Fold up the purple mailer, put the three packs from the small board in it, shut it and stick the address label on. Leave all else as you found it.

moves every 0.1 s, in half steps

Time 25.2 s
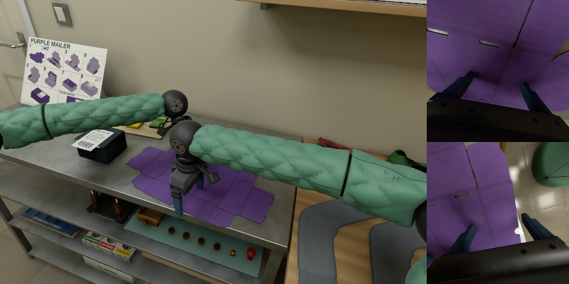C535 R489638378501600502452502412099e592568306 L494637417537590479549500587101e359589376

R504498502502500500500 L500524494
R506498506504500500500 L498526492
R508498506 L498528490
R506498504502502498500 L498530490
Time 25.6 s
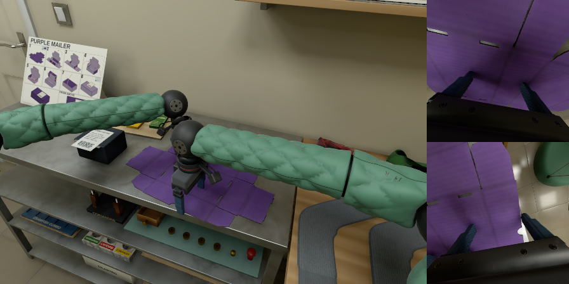C535 R490638379501600504452504412099e592568306 L494637417537590479549500587101e359589376

R504496504 L498530488
R502496504
R504498506
R506498508
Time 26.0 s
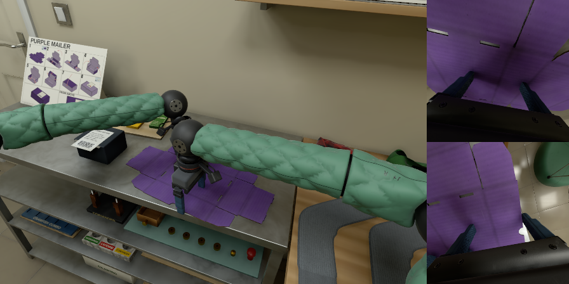C535 R490638379502600503452504412101e592568306 L494637417538590479549500587100e358589376

R506498510
R508496510
hold
hold
R506496510
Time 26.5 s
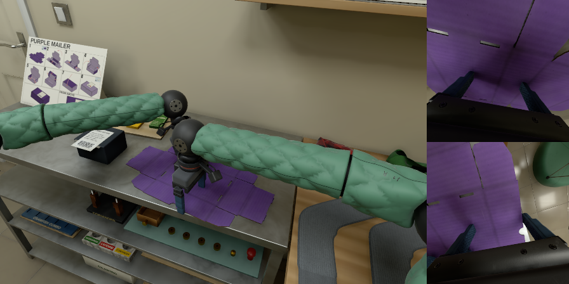C535 R491638379501600502452502412101e592568306 L494637417538590479549500587100e358589376

hold
hold
R506492508
R506486508
R506480508
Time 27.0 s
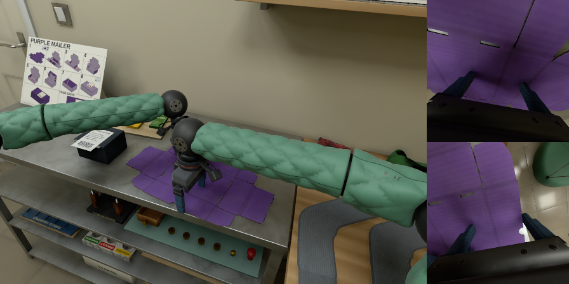C535 R491637379502600502452503412101e592568306 L494637417538590479549500587100e358589376

R506478510
R506478510e498492500
R508478512e496488500
R508478512
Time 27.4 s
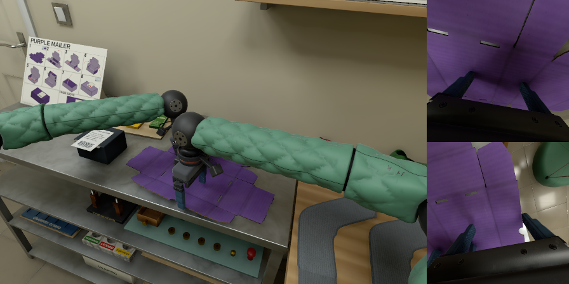C535 R491633380502600502452503412101e592565305 L494637417538590479549500587100e358589376

R508480514
R510480514
R510482514
R508488512
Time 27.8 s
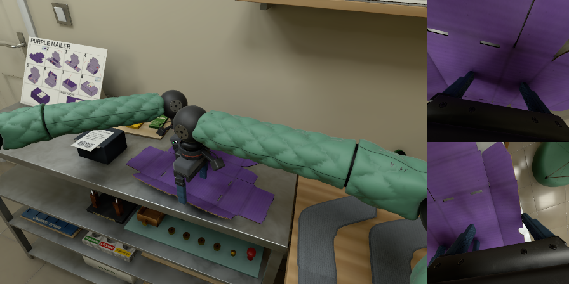C535 R492630381502600502452502412101e591564305 L494637417538590479549500587100e358589376

hold
hold
hold
R500500498
R496500490508500498500
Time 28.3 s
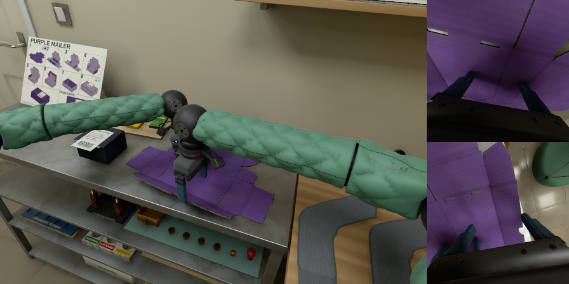C535 R492630381502600502452503412100e591564305 L494637417538590479549500587100e358589376

R494510486512500494500
R492518484516500492500 L498530490
R494520488518500490500
R498514494518500492500
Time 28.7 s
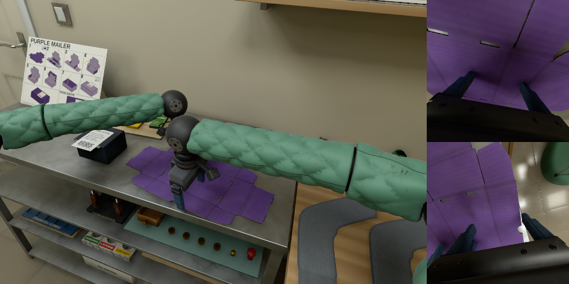C535 R490633379507599512453514413099e592562305 L494637417538590479549500587100e358589376

R502504500518500492500
R506494506518500490500e492486502
R506480508516500490500
R510472512516502492500
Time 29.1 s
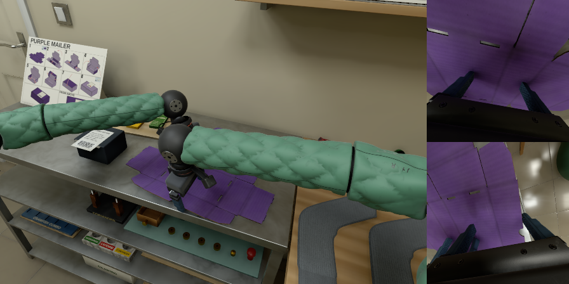C535 R490633380513596524454527415100e591558304 L494637417538590479549500587100e358589376

R512472518512502494500
R516474524510500494500
R517476528506500496500
R517478526502502500500
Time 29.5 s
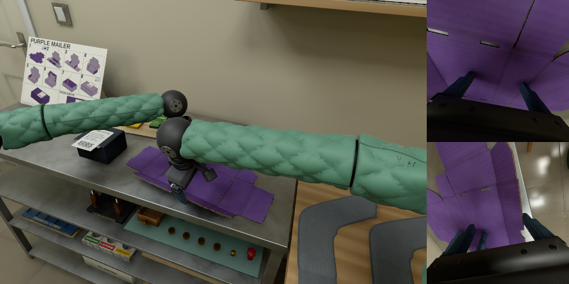C535 R492627383516594529455533417100e590555303 L494637417538590479549500587100e358589376

R517482528496502502500
R519486528494500504500
R517490526492500506500e498512506
R518490524490500506500
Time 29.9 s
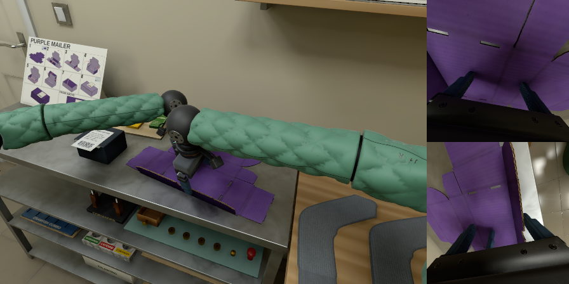C535 R495625388513596524454527416100e591556303 L494637417538590479549500587100e358589376

R516494524486500508500
R516498524484500510500
R515500526486500508500
R516504524488500506500
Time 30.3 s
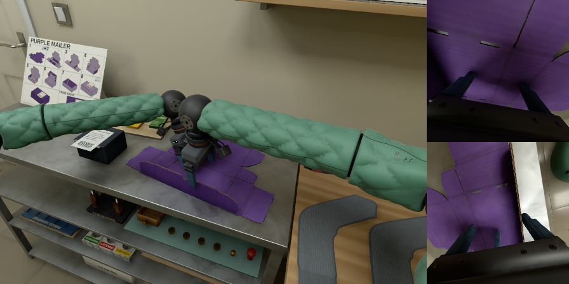C535 R498625393507599514453515413100e590560305 L494637417538590479548500587100e358589376

R515506526492500506500
R517508526
R517512526e492518512
R516516524500500500500e490516512
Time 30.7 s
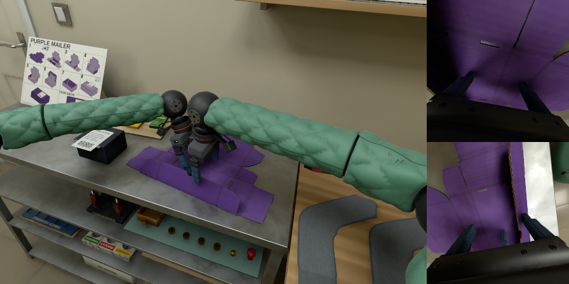C535 R501627399505599509452511413100e590563306 L494637417538590479548500587100e358589376

R514516520
R512516514504500498500
R508510510
hold
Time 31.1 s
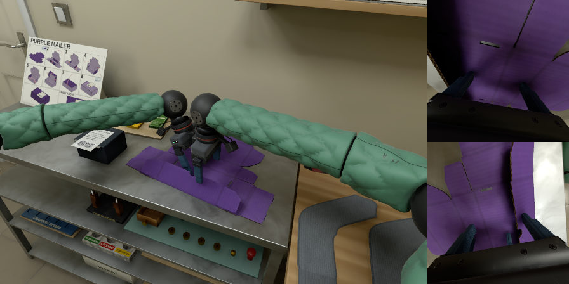C535 R502629401505599509453511413100e589564307 L494637417538590479548500587100e358589376

hold
R506506506
hold
hold
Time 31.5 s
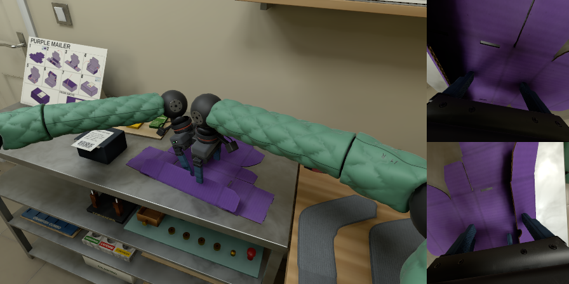C535 R502629401505599509453510412100e589564307 L494637417538590479548500587100e358589376

hold
hold
hold
hold
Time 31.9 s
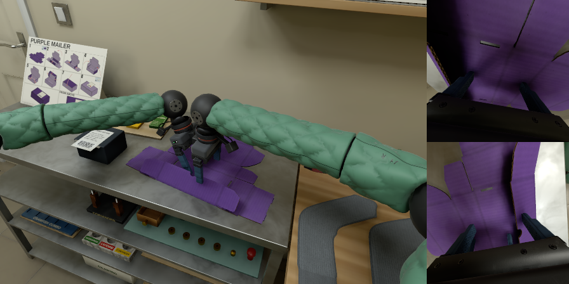C535 R502630401505599509453510412100e589564307 L494637417538590479548500587100e358589376

hold
hold
R502492498500502500500
R498480492498502502500
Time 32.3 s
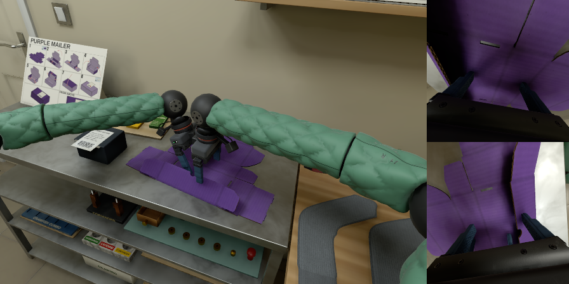C535 R502629401505600508452510413100e589564307 L494637417538590479548500587100e358589376

R494470486496500504500
R492464482494500504500 L496528490
R492464482492500506500 L492516494
R490466482492500506495 L488500498e502496500
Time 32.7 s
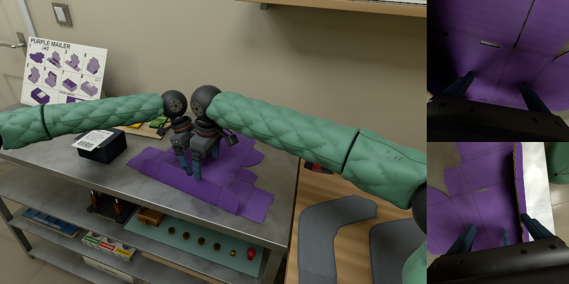C535 R501623398502600504452504412099e589563307 L494637417538590479549500587100e358589376

R492476486496500508500e502504500 L482480504
R492486490502500512481e510510496 L478460510502498502500
R494494492508500520500 L472444509502498502500
R494500494513500528486 L462444505504500504500
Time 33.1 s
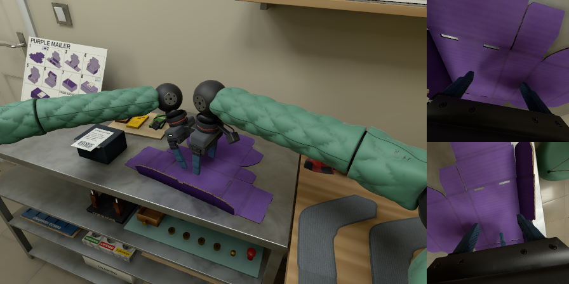C535 R498620397493600504452500412080e592563304 L489631419537591480548500588101e355585375

R492502496515500530500 L440444503506500508500
R492502496515500530494 L418446500506500512497
R492502496514500524500 L408452490506500514500
R496500498510500516500 L408458474506500514488e446476475
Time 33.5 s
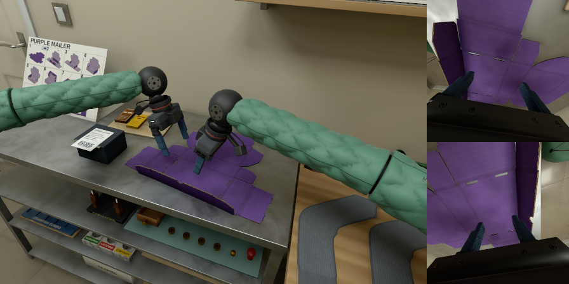C535 R497621396473595515452500412060e601573299 L474620419530594484548500588098e344579370

R496498498506500508500 L419476446506500510500e439486471
R498502498502500504500 L423486423504500508492e433496467
R494510502502500504500 L432498411502500506500e433504465
R488520506504500508500 L436500409502500506492e439506465
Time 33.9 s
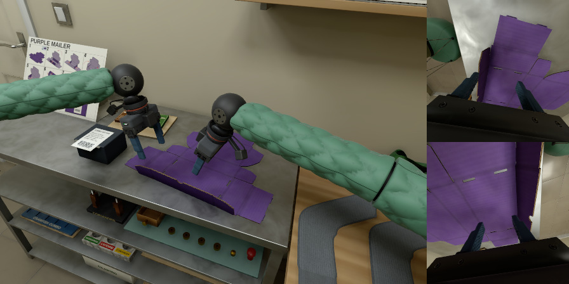C535 R496622397469594517452500412060e603575298 L457617406525596487548499588081e328576362

R482530508506500510500 L438502411e441506463
R478534510506500512500 L442500415500500504497
R476536510506500512500e494544512 L455500433500500504500
R478534510508500512500e494536510 L471500455
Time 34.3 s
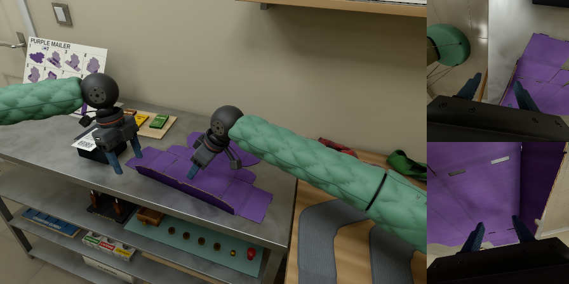C535 R491629399462590521452500412060e603582299 L445618389522597489547499588070e315577354

R480532508508500512500e494540510 L486500476500502502500
R482526506506500510500
R490514502
R496504498
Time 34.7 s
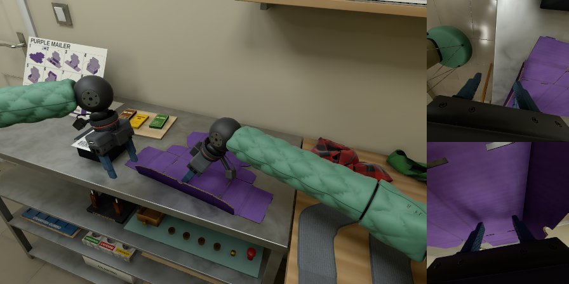C535 R488635401456587524452500412060e603587299 L443618387521597489548500588070e313577352

hold
hold
hold
hold
hold
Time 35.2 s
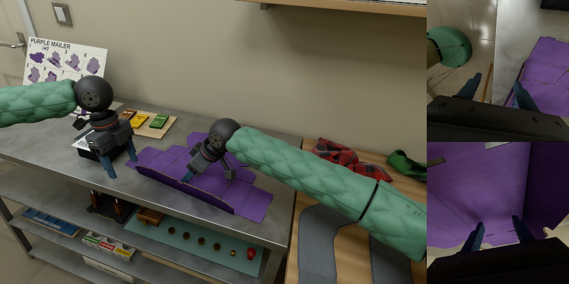C535 R487635401456587524452500412060e603587299 L443618387521597488548500588070e313577352

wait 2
L500498498
hold
L502498498
hold
R500498498 L502498498
R498504498 L498508496500498500500
R496510498 L496522494
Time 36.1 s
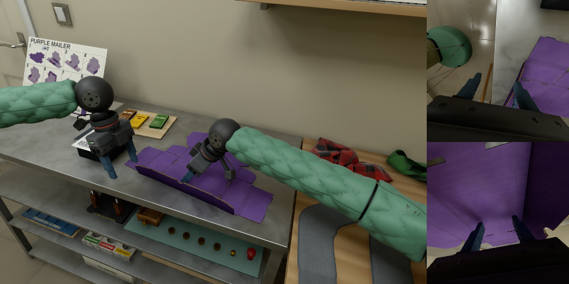C535 R487635401456587524452500412060e602587300 L443619387521597488548500588070e313578352

R498512498 L498540496
R500510498 L502552500
R502510496 L506550508
R502514496 L510538516
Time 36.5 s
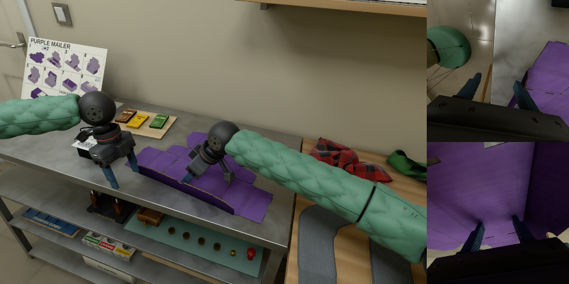C535 R487637401456586524452500412060e602589300 L443629387521597488547500588070e312582352

R502518496 L515518528
R502522496 L519506536e530500523
L523498540e539494527
L527498537
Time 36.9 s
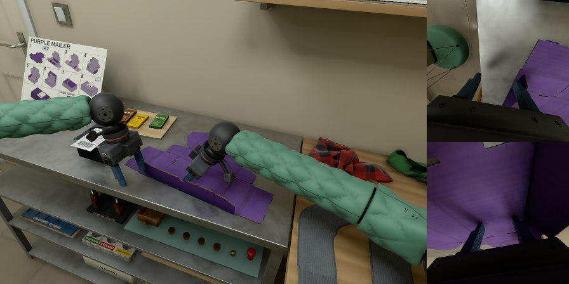C535 R487637401455586525452500412060e603590300 L447632394522597488547500588070e317582356

L535498531
R500522496 L540498523
L544496513
L546496503
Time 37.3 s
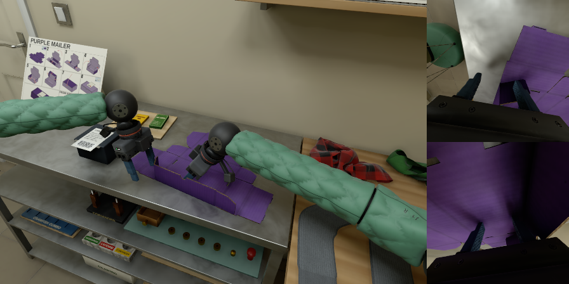C535 R487637401455586525452500412060e603590300 L454632399521597488547500588070e325582361

L546496495
L546496487e542496523
L544496479e540494521
L540496475500500500484
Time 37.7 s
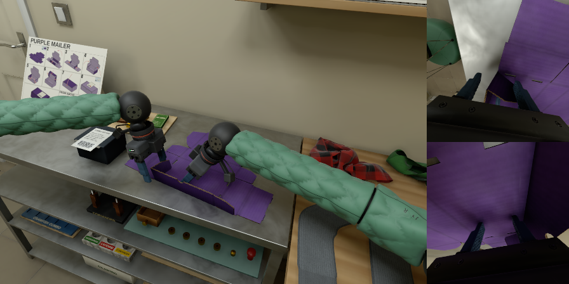C535 R487637401455586525452500412060e603590300 L464632398521597488547500588070e332580365

L532498477
L526496483500500500460
L522496490500500500460
L520498496500500500461
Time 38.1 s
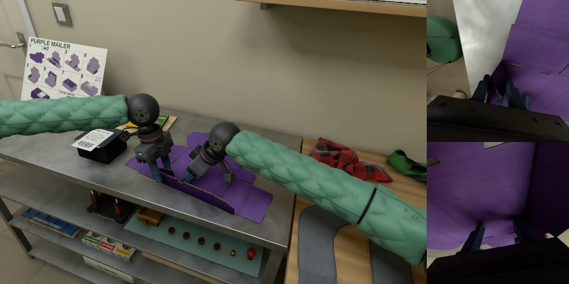C535 R487637401455586525452500412060e603590300 L469632394521597488547500588028e336580367

L514498498
hold
hold
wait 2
R500524496 L502484500500500498504
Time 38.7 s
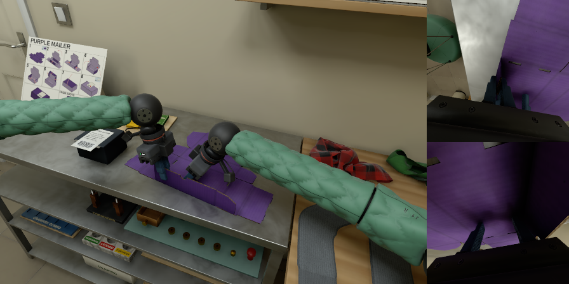C535 R487637401455586525452500412060e603589300 L470632394521597488547501588009e337580368

R500526496 L500468502500500498505
L494456506
L492452508500500500505e500482498
L492454510
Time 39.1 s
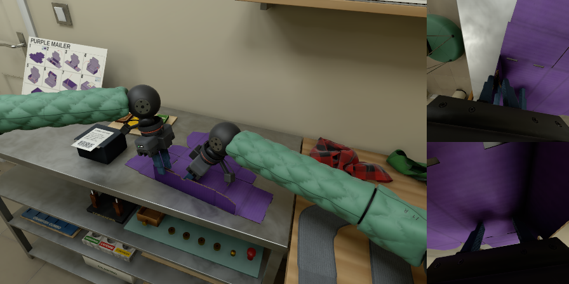C535 R487637401455586525452500412060e603590300 L470625396521597488547500588019e337577367

L494456510500500500504
L496468512500496502500
L500480514500488502508
L502492520498480504500
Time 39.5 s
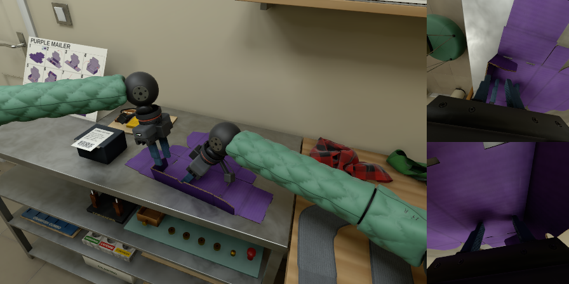C535 R487637401455586525452500412060e603590300 L469619398521597489544501590031e337575367

L501494528496472506509
L503496534496466508500
L505496536496464508509e528488511
L505496538496462508500
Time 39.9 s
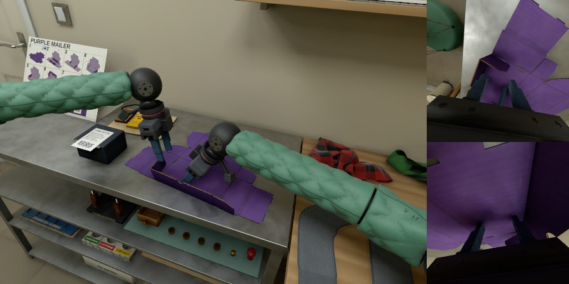C535 R487637401455586525452500412060e603590300 L469618405519598490522506597049e340573368

L505496538496462508509
L505500536496464508500
L507502534496464506506
L507504534498464506500e530492511
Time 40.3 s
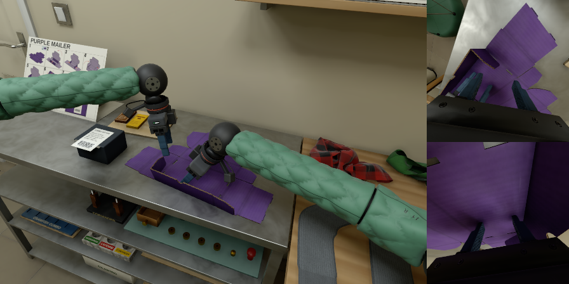C535 R487637401455586525452500412060e603590300 L470618413516598491495510599064e345571369

L505506532498464508506
L507508530498462508500
L509512528500462506505
L509514528500464506500
